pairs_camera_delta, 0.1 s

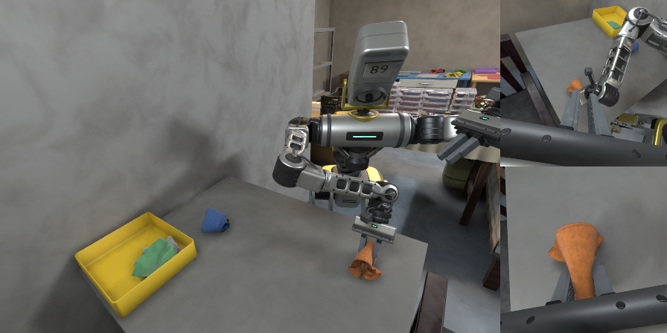R 349 279 731, -22 97 5, -80 -21 56, 23. L 482 -24 594, -70 68 21, -17 -44 88, 14. Base. Camera 637, -8 -89 -45

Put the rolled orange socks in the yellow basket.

R: position x=-2 y=-8 z=-4 grip=-2 | base forward=+0 left=+0 turn_left=+0.0
